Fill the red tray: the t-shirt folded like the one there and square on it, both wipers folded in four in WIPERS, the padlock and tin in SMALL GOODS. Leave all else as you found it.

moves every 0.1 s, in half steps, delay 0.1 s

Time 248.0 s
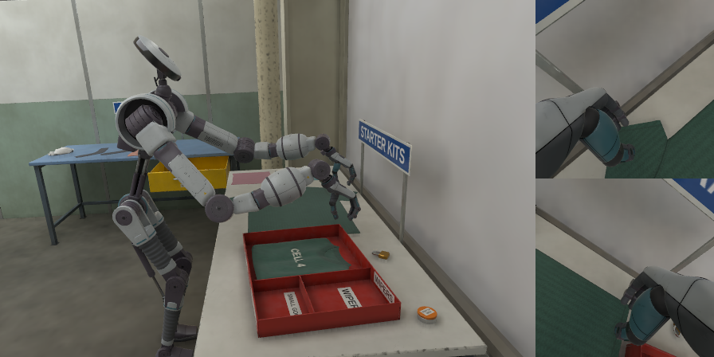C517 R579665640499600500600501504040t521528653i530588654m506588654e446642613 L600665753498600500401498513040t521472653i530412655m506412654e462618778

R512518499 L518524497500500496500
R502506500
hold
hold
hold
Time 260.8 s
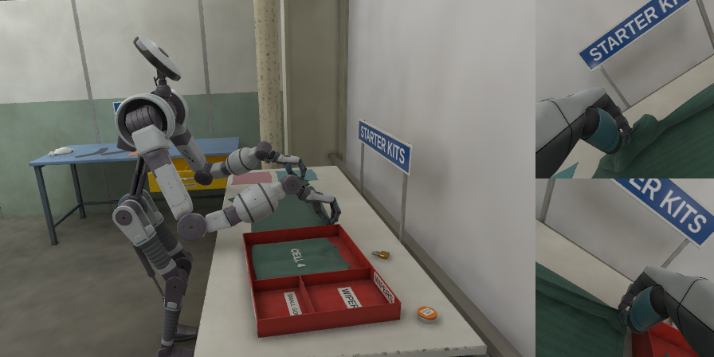C517 R562669639528596501596472504000t521553651i530570655m506567652e416658606 L537656754539592502408539496000t521448652i529432655m505434653e396657802

R484506497500500496500 L468528504500496496500
R486506497 L470530502500494496500
R484508495500500498500 L472532503500494496500
R486504495500500496500 L474530503500496496500
R488506497 L478526501500496498500
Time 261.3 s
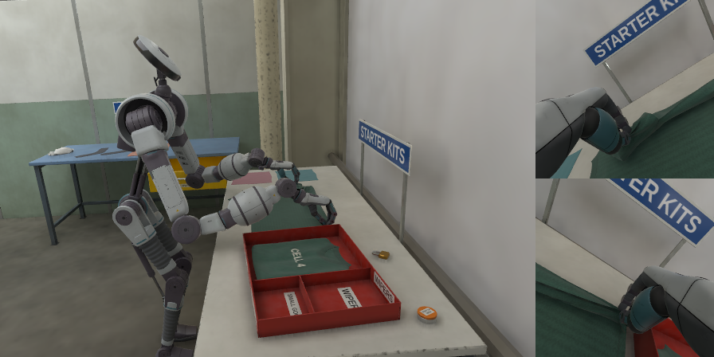C517 R558670638531595502595469504000t521553651i530570655m506567652e411660605 L528664755542590504410543492000t521448652i529432655m505434653e384661800

R490506499 L484520501
L494510502
hold
hold
L500500500
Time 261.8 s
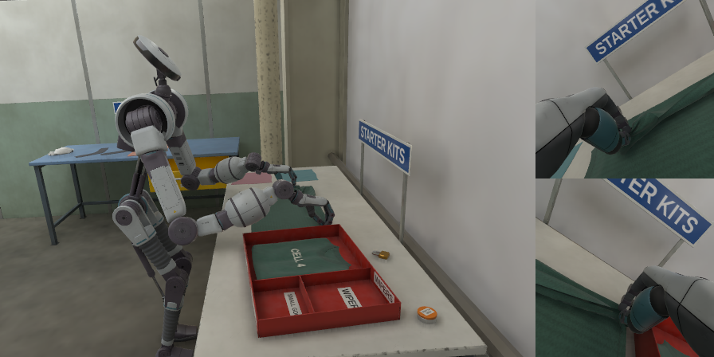C517 R556671638532595502595468504000t521553651i530570655m506567652e408661604 L525668755543590504411544490000t521448652i529432655m505434653e378663799

hold
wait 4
R498502500500500498500 L498504500
R498504500 L496510498
R496508500500500498500 L494518498e490502499
R496508500500500496500 L494520498e488502499
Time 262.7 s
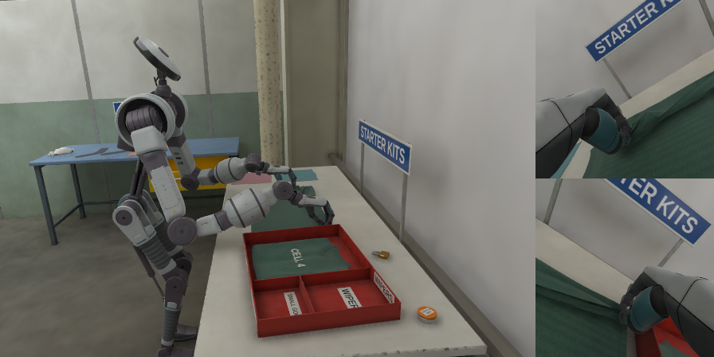C517 R556672638533594502594467504000t521553651i530570655m506567652e407661604 L525669755543590504410543490000t521448652i529432655m505434653e378663798

R496510502 L494522498e486502497
R498508502 L492522496e486504495
R498506500500500498500 L494518498e488504495
R498506500 L496516498e490504496
R500502500 Le496500498
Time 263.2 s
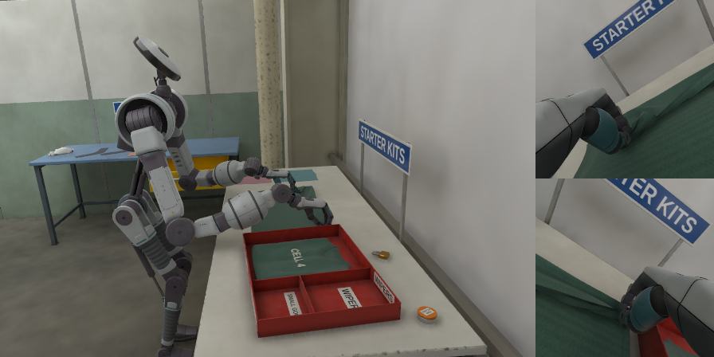C517 R555674638535594502594465504000t521553651i530570655m506567652e405662605 L523675754543590504410543490000t521448652i529432655m505434653e375664797

hold
hold
hold
R496500500500500502500 L496500500500500502500
R494498500500500504500t502514494i499486494m501500499 L494500500500500506500t503485493i500514494m501502498
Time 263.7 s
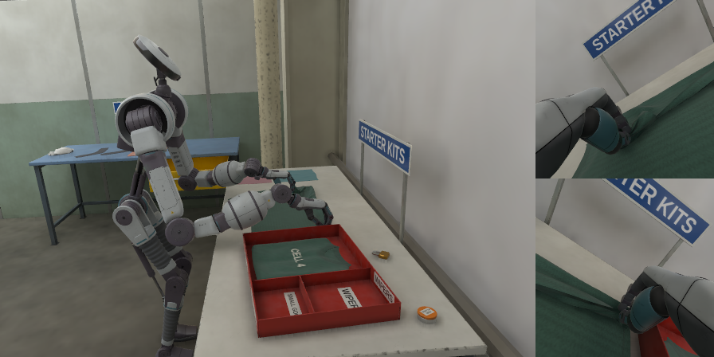C517 R555674638535594502594465504000t521553651i530570655m506567652e405662605 L523675754543590504410543490000t521448652i529432655m505434653e374664797

R494498500500500506500t501496500i500501498m500509501 L494498502500500508500t502503499i501499498m500491500
R494498500500500508500t500481502i500513500m500515502 L494498500500500508500t501518502i501486500m500486501
R494498500500500508500t500477503i500515500m500516502 L494500500500500508500t501522502i501483500m500484501
R494498500500500508500t500480502i500514501m500511501 L494500500500500508500t500520502i500484501m500487502
R494500500500500506500t500491501i500506500 L494498500498500508500t500509500i500493500m500493501
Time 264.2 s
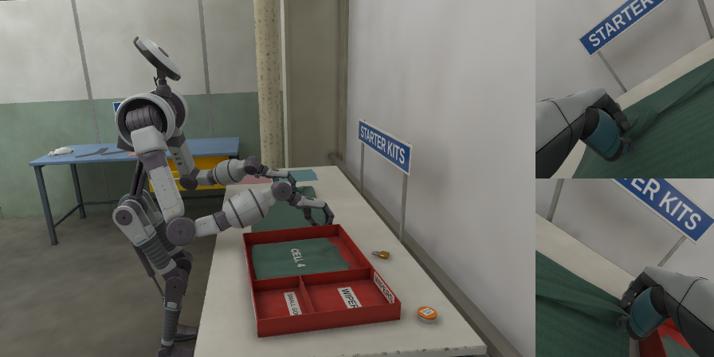C517 R553674638529596502595471504026t521536653i530582654m506582654e406661604 L521675754537593504408537490025t522465653i530418654m506420654e376663798

R494500500500500506500i500501500 L494498500498500508500t500502500
R494500500500500508500 L494498500500500508500
R494498500500500508500 L494498500500500508500
R494500500500500508500 L494500500500500508500
R492500502500500508500 L494500500500500508500
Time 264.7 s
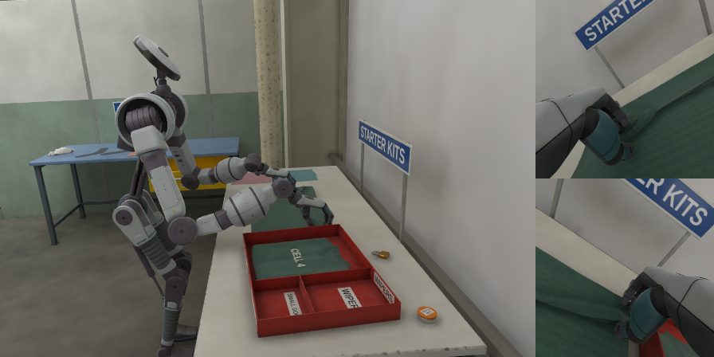C517 R551674638524597501597476504035t521530653i530585654m506585654e408660603 L519675754531595503406531489034t522469653i530414654m506415655e378662800

R488498501500500506500 L488498499500500508500
R478498499500500506500 L482498499500500506500
R466496496500500508500 L472498499500500506500
R456494498499500510500 L464496498500500508500
R452492500499500510500 L462492498498500510500e489494515
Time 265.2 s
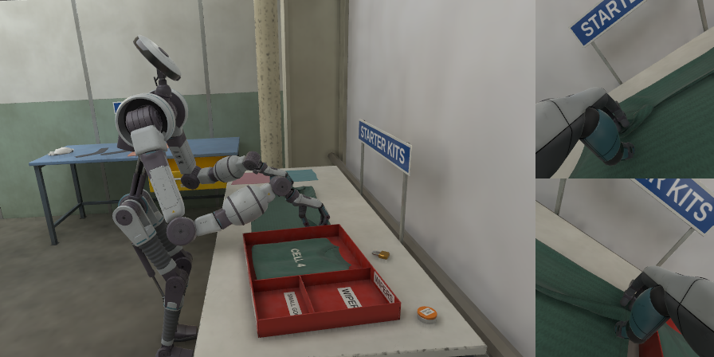C517 R545673638517599501598483504035t521530653i530585654m506585654e407660602 L514675753524597503404524489034t522469653i530414654m506415655e378662801

R452490502500500508500 L462490500498500510500
R456482502500500506500 L464482502499500510500
R458478502500500506500 L466478502499500510500
R462472500500500506500 L472472503500500508500
R466466502500500506500 L474470501500500508500
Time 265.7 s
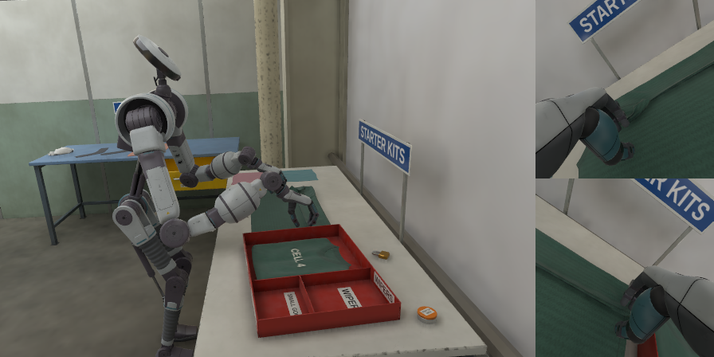C517 R532669638511599501599489504035t521530653i530585654m506585654e401661599 L504670754516599501402517489034t522469653i530414654m506415655e375660804

R468462502500500506500 L478466503500500508500
R470462502500500506500 L480466503500500506500
R474460503500500506500 L484464503500500506500
R476458505 L486464503500500506500
R482464505500500504500 L490468503500500506500
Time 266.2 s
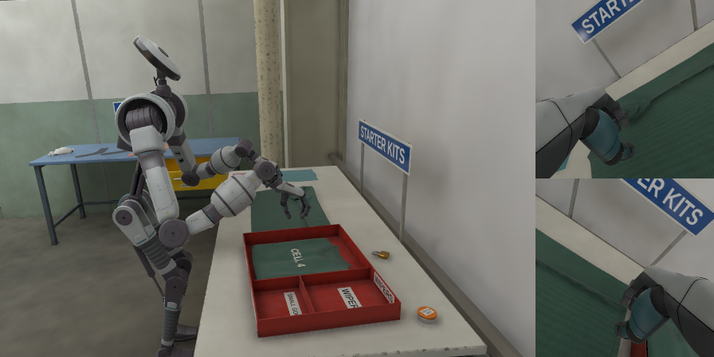C517 R524659639507600500600493504035t521530653i530585654m506585654e401660597 L498661754511599501401511489034t522469653i530414654m506415655e377659806

R488476503 L494478502
R496486502 L498488500
hold
hold
L500500500
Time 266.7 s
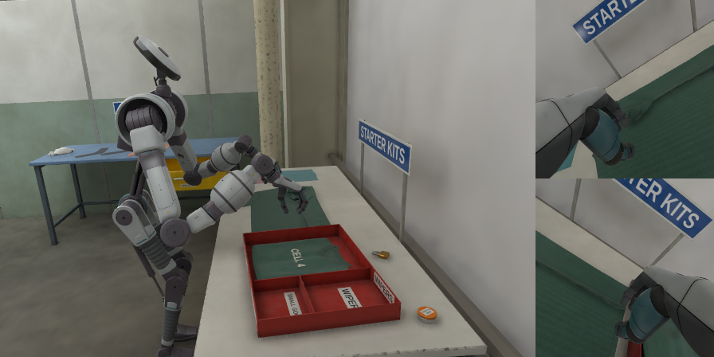C517 R522654639505600500600495504035t521530653i530585654m506585654e403659596 L497657754509600501401509489034t522469653i530414654m506415655e380658807

Lt500502500i500499500m500498500
L504500502500508502500t500505500i500495500m500495500
L512500503500516502500t500508500i500492500m500492500
L520500505500524502500t500509500i500491500m500491500
L526502505500530502500t500507500
L530502504500532502500
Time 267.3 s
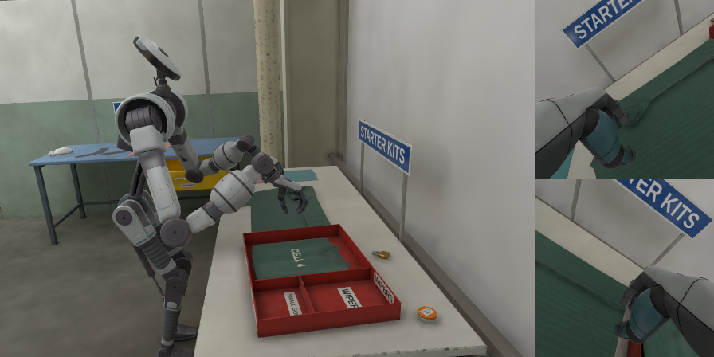C517 R522654639505600500600495504035t521530653i530585654m506585654e403659596 L499657755508600500400508499049t522476653i530407654m506407655e382656811

L534502504500534500500
L536502504500534500500
L538502504500534502500
L540504504500534502500
L544504504500534502500
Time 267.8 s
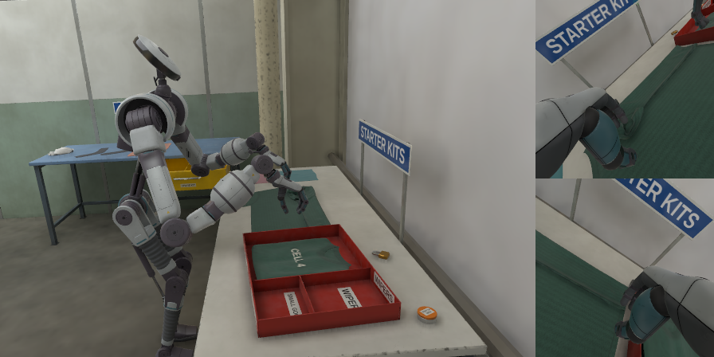C517 R522654639505600500600495504035t521530653i530585654m506585654e403659596 L509658756506600499406506533056t521480653i530404654m506404655e390648819

L546506504500534502500
L548506504500534502500
L550508505500532502500
L550508505500532500500
L552508505500534500500
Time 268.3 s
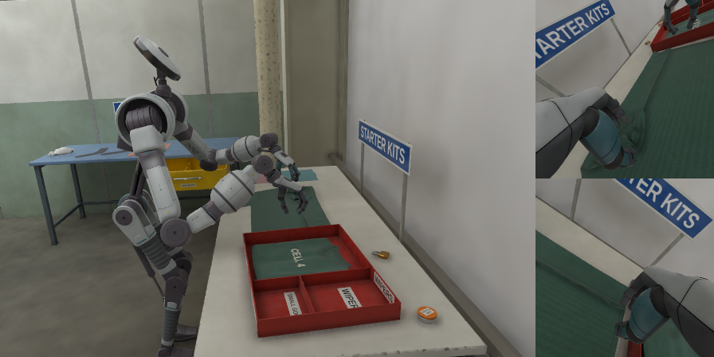C517 R522654639505600500600495504035t521530653i530585654m506585654e403659596 L520659757503600499418503558056t521480653i530404654m506404655e403641823

L552508505500534502500
L554510503500532502500
L556512503500532502500
L558514503500534500500
L560520503500534500500
